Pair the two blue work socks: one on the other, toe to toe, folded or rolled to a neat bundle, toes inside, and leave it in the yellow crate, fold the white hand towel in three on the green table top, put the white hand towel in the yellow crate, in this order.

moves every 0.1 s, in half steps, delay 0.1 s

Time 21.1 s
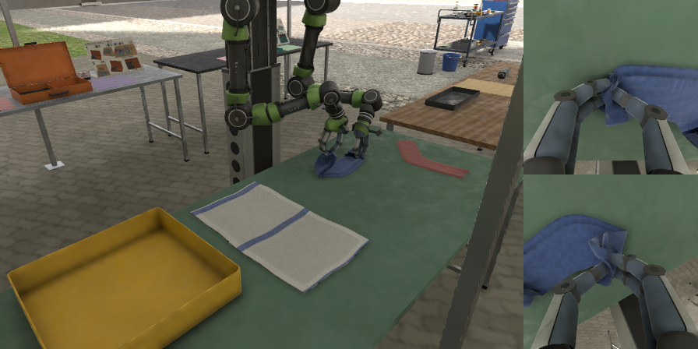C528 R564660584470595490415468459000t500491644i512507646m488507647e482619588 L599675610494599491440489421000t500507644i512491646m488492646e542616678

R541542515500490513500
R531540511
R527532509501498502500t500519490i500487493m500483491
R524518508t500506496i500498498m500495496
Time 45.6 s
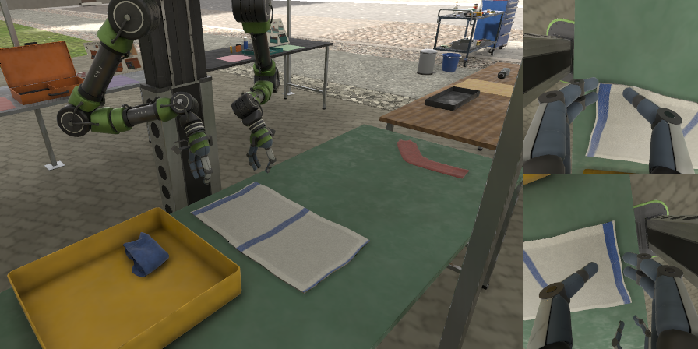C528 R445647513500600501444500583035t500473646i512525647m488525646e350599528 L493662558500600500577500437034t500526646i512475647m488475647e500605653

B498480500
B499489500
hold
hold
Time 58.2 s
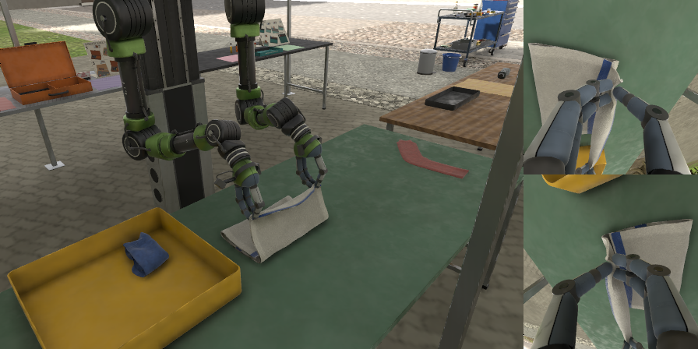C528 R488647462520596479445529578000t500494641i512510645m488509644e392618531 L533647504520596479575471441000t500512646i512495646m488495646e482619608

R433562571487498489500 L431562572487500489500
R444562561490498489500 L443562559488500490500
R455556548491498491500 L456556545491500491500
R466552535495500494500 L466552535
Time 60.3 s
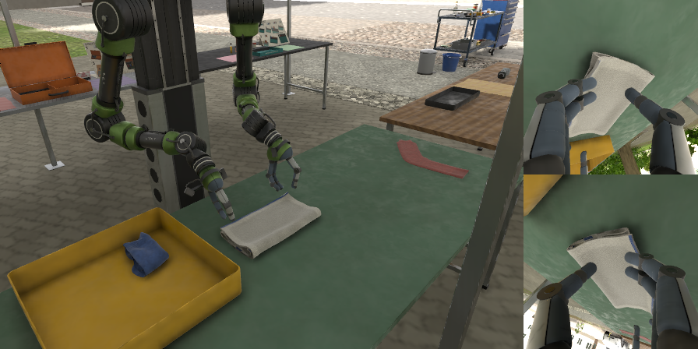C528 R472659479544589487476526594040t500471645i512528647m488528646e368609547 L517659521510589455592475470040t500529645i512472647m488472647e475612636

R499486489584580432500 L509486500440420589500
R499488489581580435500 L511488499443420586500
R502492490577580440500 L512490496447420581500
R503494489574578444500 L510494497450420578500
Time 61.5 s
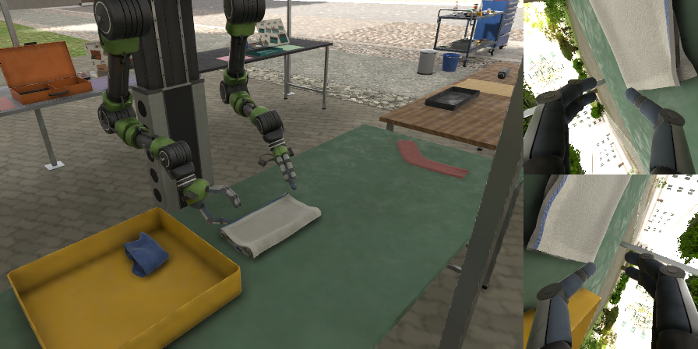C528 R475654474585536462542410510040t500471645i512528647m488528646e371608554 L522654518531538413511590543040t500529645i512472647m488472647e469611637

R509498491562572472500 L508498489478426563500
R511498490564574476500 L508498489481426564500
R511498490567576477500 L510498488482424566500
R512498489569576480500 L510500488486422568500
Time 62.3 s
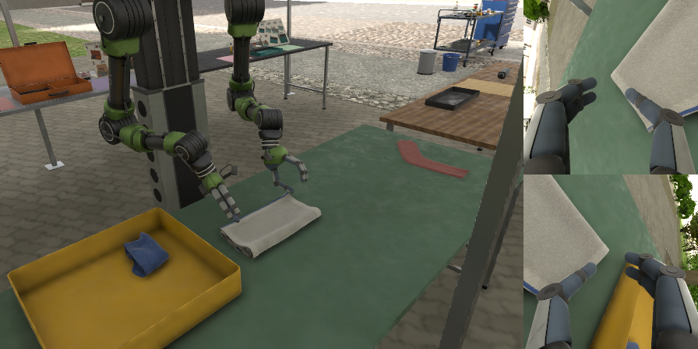C528 R477655469546561436485434426040t500471645i512528647m488528646e381615542 L526655515559563450424564491040t500529645i512472647m488472647e476616622

R510510488589584497500 L511510490502412587500
R507512487593584502500 L510514493506412589500
R505514488595582505500 L508514494511416591500
R504514491593576510500 L509514495515422589500
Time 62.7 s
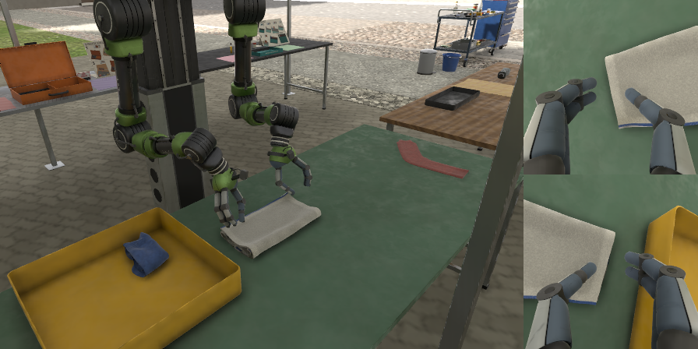C528 R478658468520589460444477420040t500471645i512528647m488528646e396619532 L527658513538590478417523449040t500529645i512472647m488472647e480619607

R501512493581564512500 L507510496515436578500
R500510496565548512500 L504508500512450563500
R497506499540530508500 L501504502509470538500
R498502501520514503500
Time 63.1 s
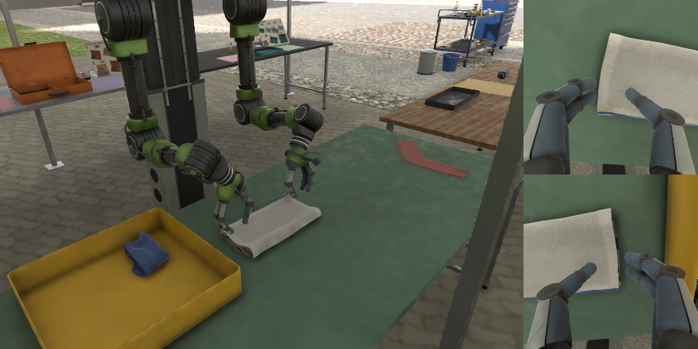C528 R479660467507600499419505442040t500471645i512528647m488528646e406619522 L528660513500600493437495422040t500529645i512472647m488472647e487619598

L497500504501496506500
hold
L499500503500500500500
hold
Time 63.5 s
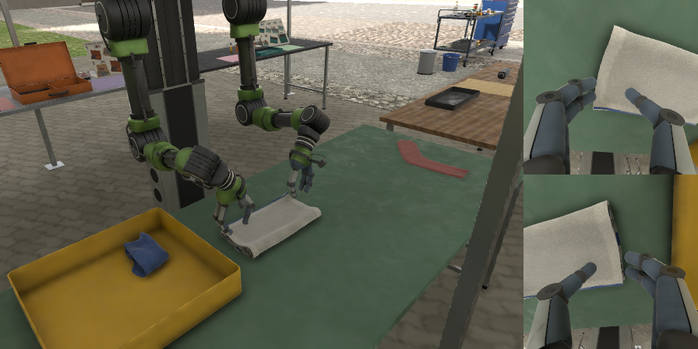C528 R478660467506600504417507445040t500471645i512528647m488528646e407619521 L527660513496600494440493420040t500529645i512472647m488472647e487619597

hold
R499524498 L504524498
R501548497500502500500 L506548495
R500564496 L506564495500502500500
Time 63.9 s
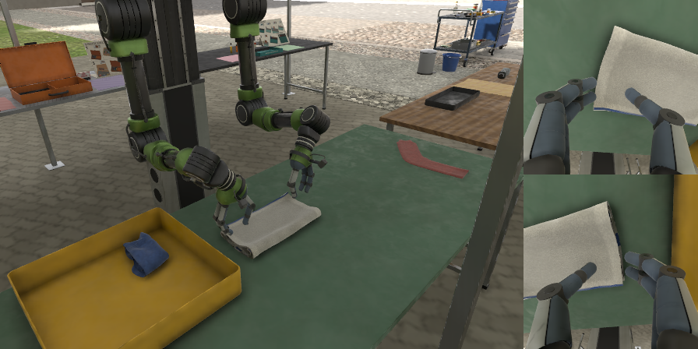C528 R479662467506600504417507445040t500471645i512528647m488528646e407619522 L528662513496600495440493420040t500529645i512472647m488472647e487619597

R500564496 L505564497
R499556498 L504556498
R498548501t500503500i500497500m500497500 L500548500t500497500i500503500m500503500
R502530504t500505499i500495499m500496499 L497530499t500495499i500504499m500505499
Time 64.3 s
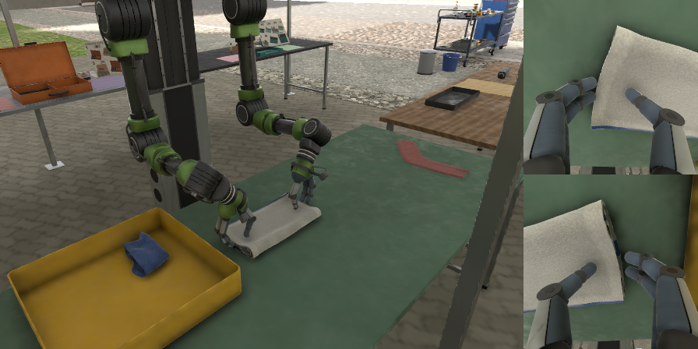C528 R479673466506600504416507446040t500471645i512528647m488528646e407619521 L529673512495600495440493420040t500529645i512472647m488472647e488619596

R503516505t500503500i500497500m500497500 L496516497t500487496i500510497m500510497
R505510506t500501500m500499500 L495512496t500479493i500516495m500516495
R505508506t500509498i500493498m500494499 L495510494t500478492i500516495m500516495
R505508506t500517495i500486496m500487497 L495508496t500481494i500512497m500512497
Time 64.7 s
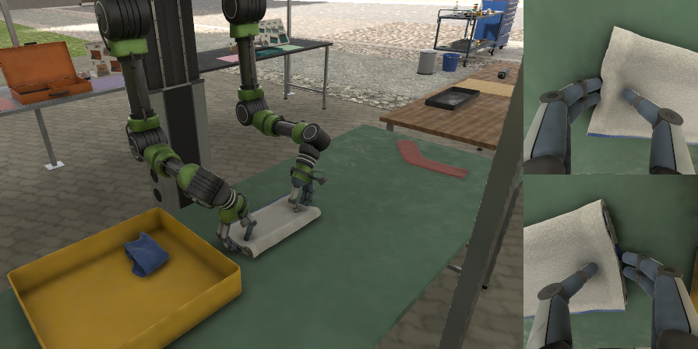C528 R480675467507600504416508446034t500474645i512524647m488525646e407619521 L528675511495600494440492421018t500519642i512484643m488484643e488619596

R505508506t500522492i500483494m500483494 L496506497t500484495i500510498m500509498
R505506506t500521492i500486495m500485495 L496506500t500485495m500509498
R503506505t500518493i500490497m500490497 L495506498t500484494i500510497m500510497
R503504505t500515495m500492498 L494506497i500510497m500510496
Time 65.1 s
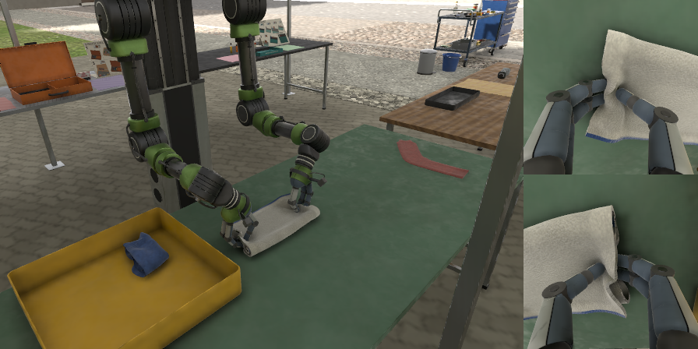C528 R482675468507600505417508445007t500485641i512508641m488511642e407619521 L527675510495600494440492421011t500515642i512487643m488488644e488619596

R502504504t500514495i500495499m500492498 L493506495t500484494m500510496
R505504504i500494499 L493506495
R505504504t500513495m500492497 L493506495i500511496m500511496
R505504506t500513495i500492498m500491497 L493506495t500485494
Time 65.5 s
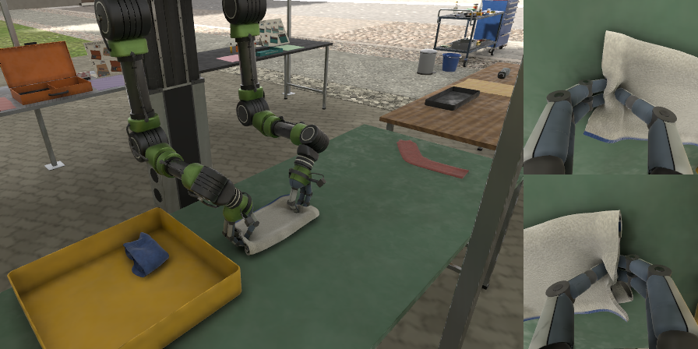C528 R482675468506600504416508446003t500489640i512508642m488510643e407619521 L527675509496600494440493421009t500514642i512487644m488487644e488619595

R505504506 L494506497
Rt500513495 L495506498t500485494i500512496
Ri500491497m500490497
Rm500489497
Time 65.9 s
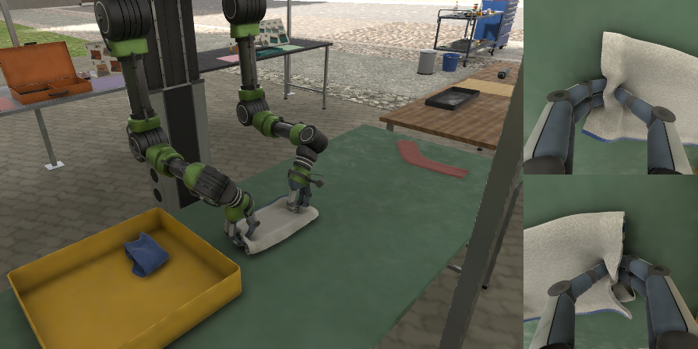C528 R483675469506600504416507446002t500490641i512508643m488511643e407619521 L526675508496600494440493421009t500513642i512487644m488487644e488619595

Rt500513494i500490496 L496508502m500513495
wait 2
R502474504 L496476500
R503440505 L493440499
R505394506t500514494i500489496m500489495 L492396497
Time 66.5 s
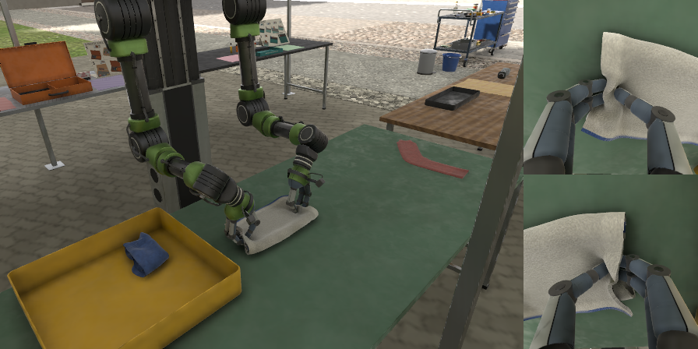C528 R483672469506600504416507446002t500490641i512508643m488510644e407619521 L526672507496600494440493421008t500513642i512487644m488487644e488619595

R505362506m500489495 L493364495t500484493i500512496
R511346499m500488495 L496346488
R518346486t500515493 L506346477
R534362458500498500500i500488495 L523360452500498500500i500513495m500513495
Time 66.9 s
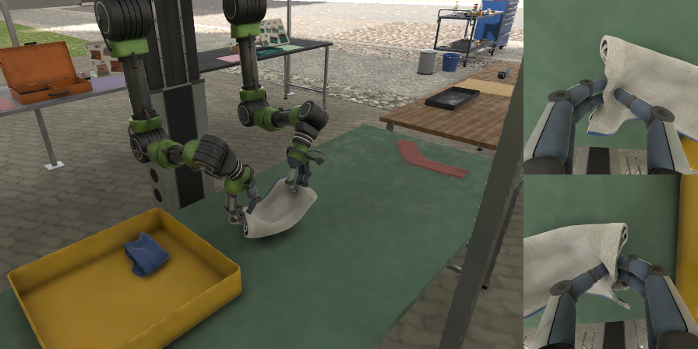C528 R485648469506600504416507446001t500490642i512508644m488510644e411619517 L525648505496600494440493421008t500513642i512487644m488487644e491619591

R554382430 L540382425
R570418401500496500500 L557416401501496502500m500514495
R579448383500496500500 L569448386501494502500
R583474374500494500500 L574474378500494500500
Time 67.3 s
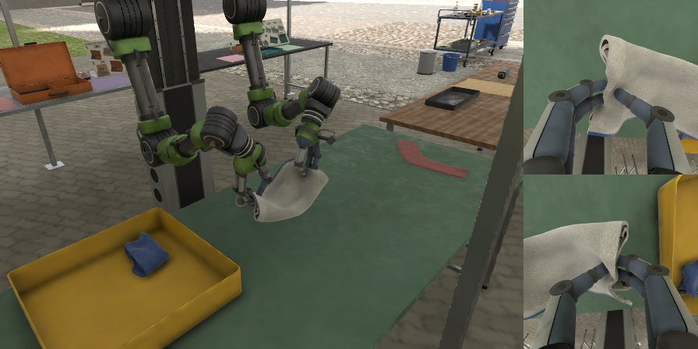C528 R496632454506600504417507444001t500491642i512508644m488510644e426614500 L534632490496600495441493419008t500513642i512488644m488487645e503613573

R582486372500494500500 L576488377499494498500i500513495
R579494378500494500500 L574494385499494498500
R571496389 L566498396
R558498412497496499500 L554498416497496499500t500483492
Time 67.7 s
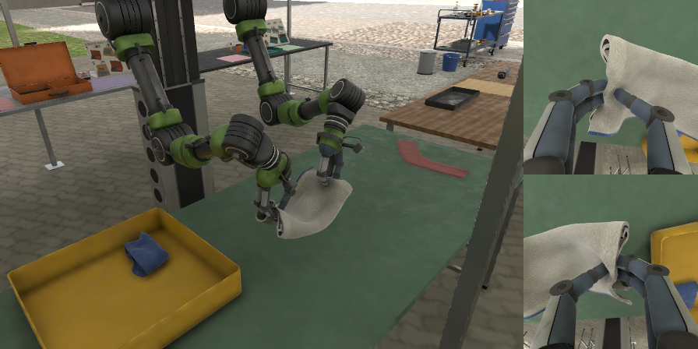C528 R510631433505600505419507441001t500491642i512508644m488510644e439602483 L546630470496600495444494417008t500513642i512488644m488487645e513603556

R541498436 L539500440
R525498465 L523500466
hold
hold
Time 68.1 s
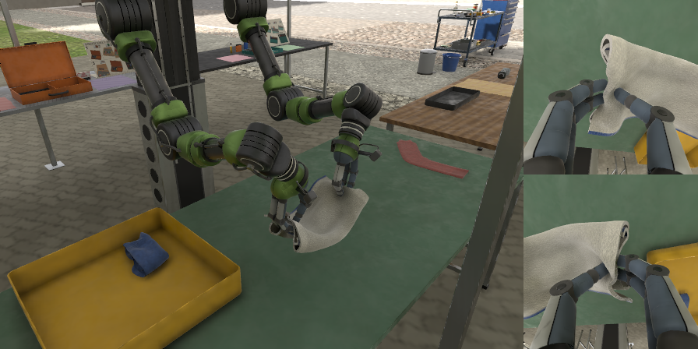C528 R516630424505600505420507440001t500491642i512508644m488510644e444595476 L552631461496600495445493417008t500513642i512488644m488487645e517597550

hold
hold
hold
B500499500
L499498503 B497493500
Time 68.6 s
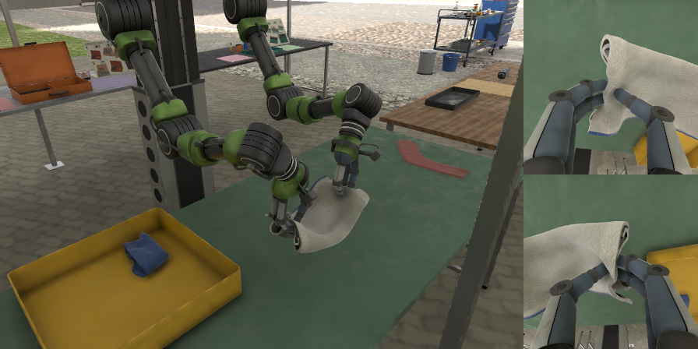C528 R516630424505600504420507440001t500491642i512508644m488510644e444596476 L552631461496600494445493417008t500513642i512488644m488487645e517597550

B494485500
B490475500
B487467500
B483459500
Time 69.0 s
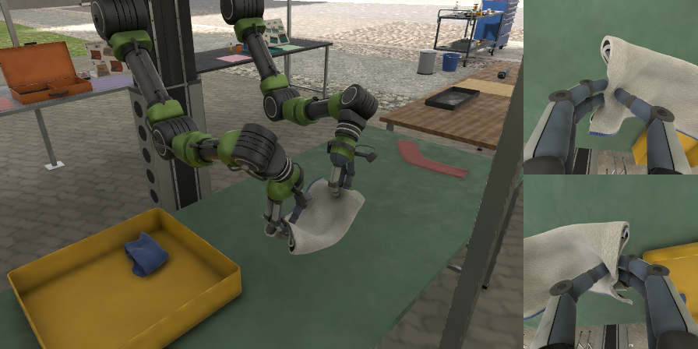C528 R509630421505600504420506440001t500491642i512508644m488510644e435596472 L545631459496600494445493417008t500513642i512488644m488487645e508597546

B481453500
B479447500
B477442500
B476439500
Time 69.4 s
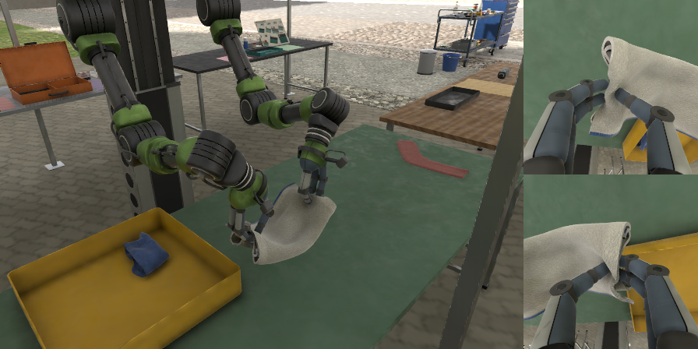C528 R487630413505600504420507440001t500491642i512508644m488510644e413596463 L523631450496600494445493417008t500513642i512488644m488487645e486597537

B475436500
B474435499
B473435499
B474436500
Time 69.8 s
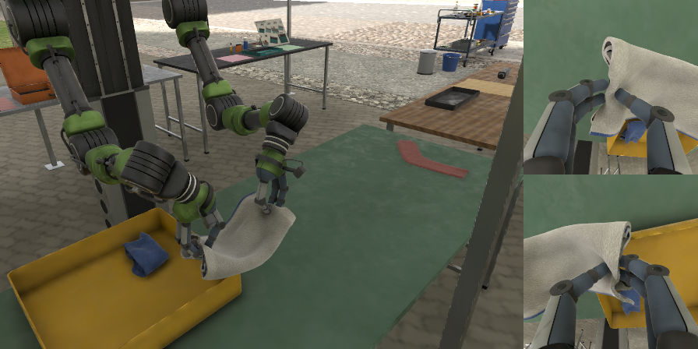C528 R460631401505600504420507441001t500491642i512508644m488510644e385596452 L496631439496600494445493417008t500513642i512488644m488487645e458597526

B476438500
B477442500
B479447500
B481452500
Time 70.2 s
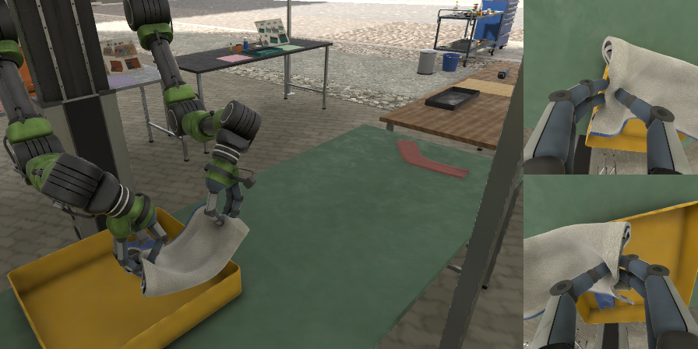C528 R433631391506600504420507441001t500491642i512508644m488510644e360596442 L469631428496600494445493417008t500513642i512488644m488487645e433597516

B484459500
B486466500
B490474500
B493483500
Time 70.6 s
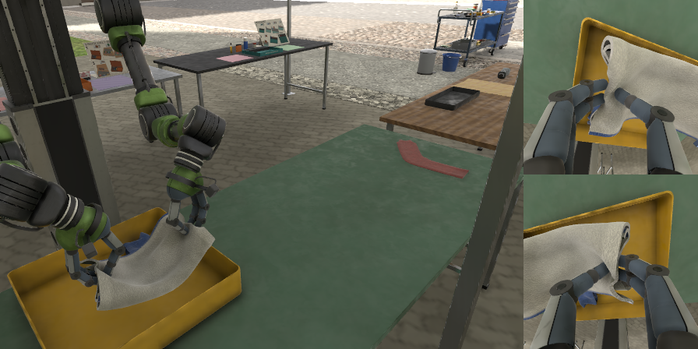C528 R416630384506600504420507441001t500491642i512508644m488510644e345596436 L453630421497600494445493417008t500513642i512488644m488487645e418597510

B497492500
hold
hold
hold
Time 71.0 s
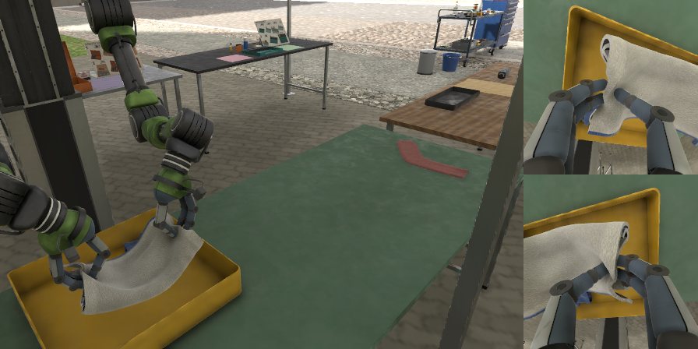C528 R414631383505600504420507441001t500491642i512508644m488510644e343595435 L450631420496600494445493417008t500513642i512488644m488487645e416597509

hold
R494498501
hold
hold
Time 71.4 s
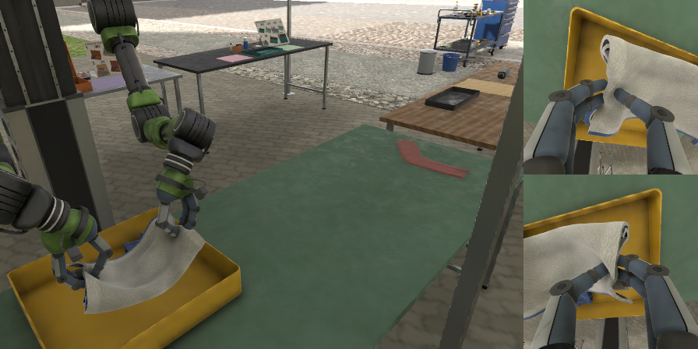C528 R414630383505600504420507441001t500491642i512508644m488510644e343596435 L450630420496600494445493417008t500513642i512488644m488487645e416597509

hold
hold
R494524510500504500500 L497524508500502500500
R486552516500506500500 L495552512500506500500
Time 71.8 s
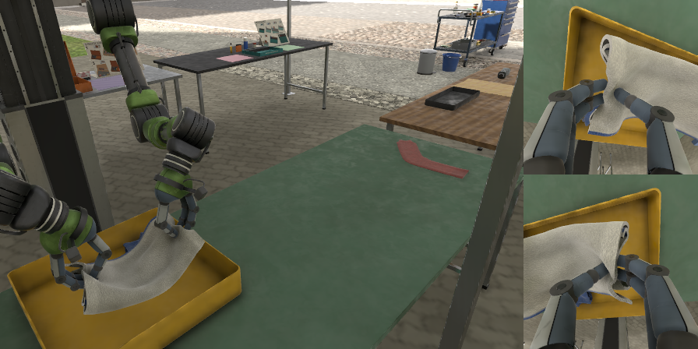C528 R414631383505600504420507441001t500491642i512508644m488510644e342596435 L450631420496600494445493417008t500513642i512488644m488487645e416597509

R484584517500506500500 L495584512
R490600512 L497600508498504501500
R494608505 L498608505
R496608502500502500500 L500608504
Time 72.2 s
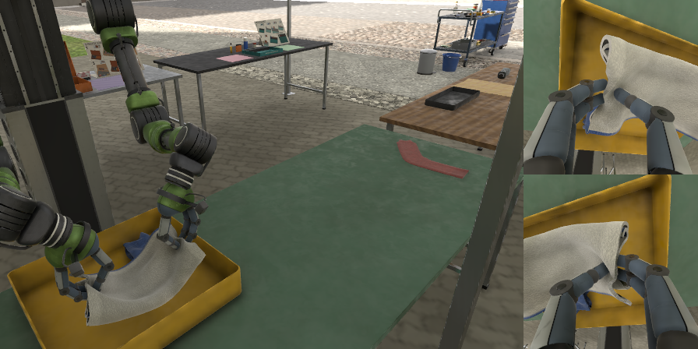C528 R412645385506600504418507443001t500491642i512508644m488510644e339600439 L449645422496600494442493419008t500513642i512488644m488487645e414600512

R496592500 L503592505
R495578498 L504578507
R491566496 L505566509
R488560495 L506560512
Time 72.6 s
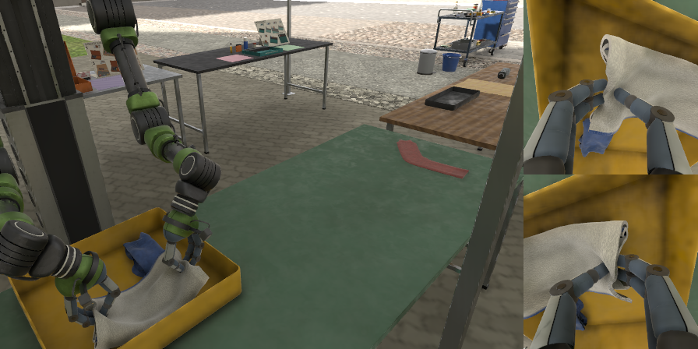C528 R411661384505600505418507444001t500491642i512508644m488510644e339600439 L450661422495600494442493419008t500513642i512488644m488487645e414600512

R489554492 L508556512
R490548494 L507548510
R494532497 L504532507
hold
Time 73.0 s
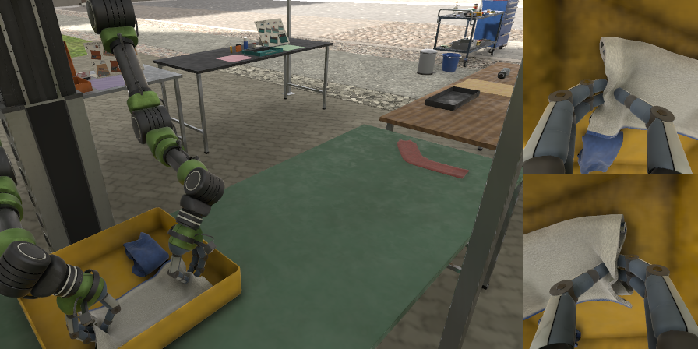C528 R410670383506600504418507444001t500491642i512508644m488510644e339599437 L451670423496600494442493419008t500513642i512488644m488487645e416599512

hold
hold
L499498503
hold
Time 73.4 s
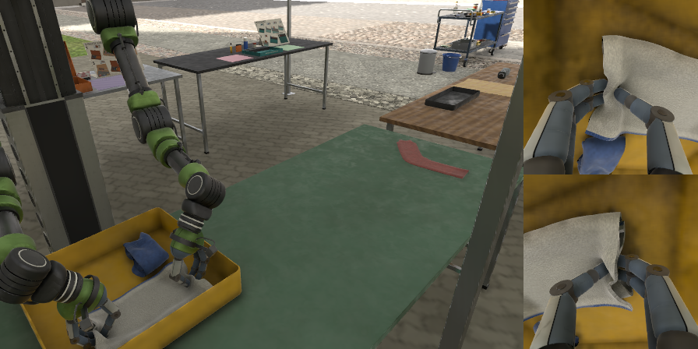C528 R410671383506600504418507444001t500491642i512508644m488510644e339599437 L451671424496600494442493419008t500513642i512488644m488487645e416599512

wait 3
R496498502
hold
hold
R499498503
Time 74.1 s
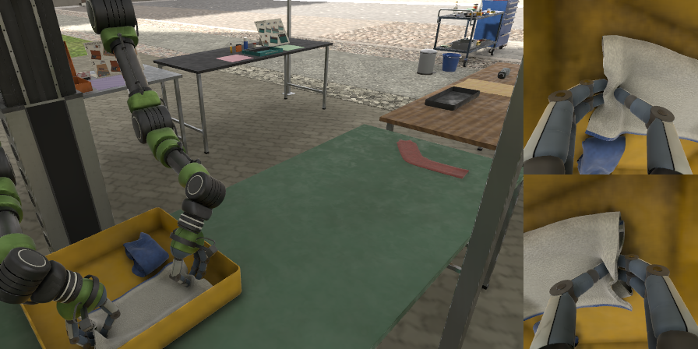C528 R409672383506600504418507444001t500491642i512508644m488510644e339599437 L451672424496600494442493419008t500513642i512488645m488487645e416599512

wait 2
R494496497t500512494i500491496m500490496 L505498509t500486494i500511496m500512495
R489490492t500501499i500501500m500500499 L509492513t500497499i500501499m500502499
R489464492t500488503i500513502m500511502 L509466513t500509502i500491501m500491501
R492430497t500484503i500517502m500515502 L504430507t500513503i500487502m500487502
R494390501t500484503i500516502m500515502 L500390504t500513502i500488501m500488501
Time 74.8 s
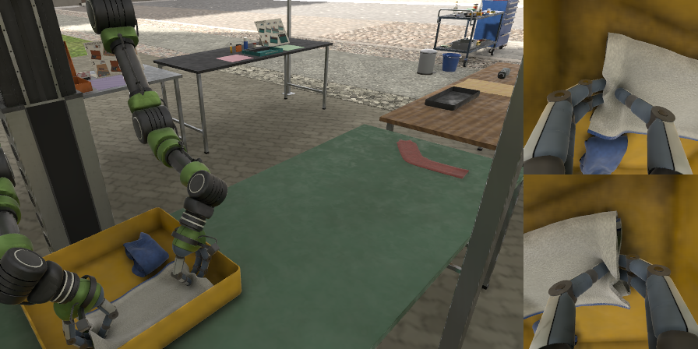C528 R408669381506600504418507444014t500484644i512515645m488516645e338599437 L453669425496600494442492419018t500518644i512483645m488483646e415600513

R493364508t500491501i500508501m500508501 L495362507t500508501i500493501m500493501
R481360521t500497500m500503500 L481360521t500502500i500498500m500498500
R470374533t500496500i500504500m500504500 L468376534t500504500i500496500m500496500
R462408540t500489500i500512500m500512500 L463408542t500512500i500488500m500488500
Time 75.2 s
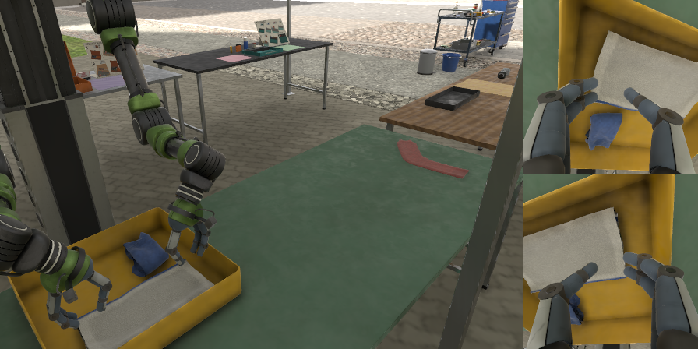C528 R407647383506600504418507444036t500472645i512526646m488526647e336602440 L451647427496600493442492419036t500528645i512474646m488474647e413603516

R463436537t500481500i500520500m500520500 L464436539t500520500i500480500m500480500
R474466527t500476500i500525500m500525500 L475466526t500524500i500475500m500475500
Rt500476500i500525500m500525500 L487484514t500524500i500476500m500475500
hold
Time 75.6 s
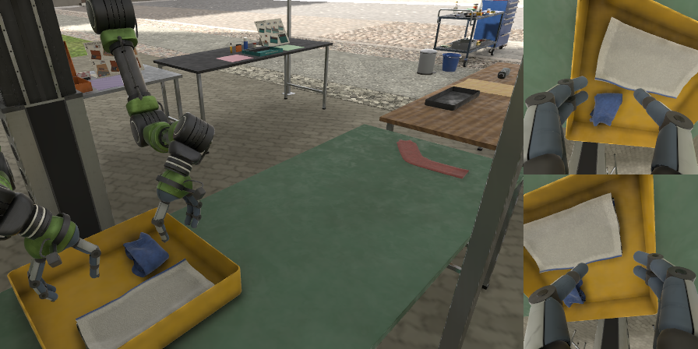C528 R401637389506600504418507444081t500451646i512548647m488548647e333605443 L446637432496600493442492419081t500550646i512451647m488452647e411605519

hold
hold
hold
Li500499500
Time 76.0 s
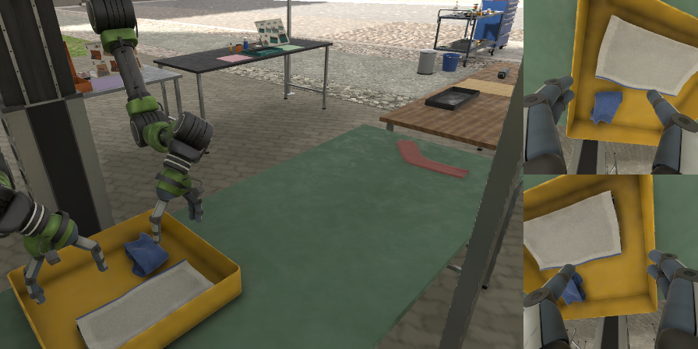C528 R401637389506600504418507444105t500439646i512560647m488561647e333605443 L446637432496600494442492419105t500562646i512440647m488439647e411605519

hold
hold
hold
hold
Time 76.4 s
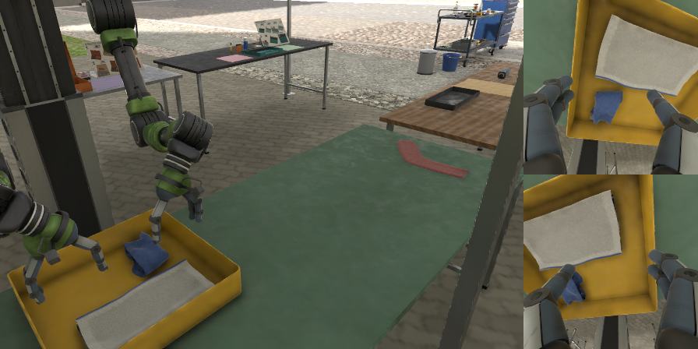C528 R401637389506600504418507444105t500439646i512561647m488561647e333605443 L446636433496600494442492419106t500562646i512439647m488439647e411605519

R499498503
hold
hold
hold
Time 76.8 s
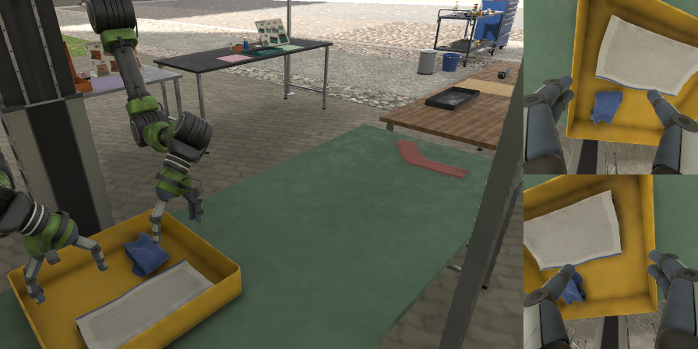C528 R401636389506600504418507444105t500439646i512561647m488561647e333605443 L446636433496600494442492419106t500562646i512439647m488439647e411605519

done
